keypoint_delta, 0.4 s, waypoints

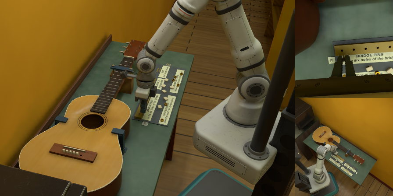R 31 900 1098, 0 100 -1, 24 1 97, 7. Base. Camera 940, 3 61 79, 100 -5 0

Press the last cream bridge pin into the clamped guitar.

R471390452500500506497500493 B500500500
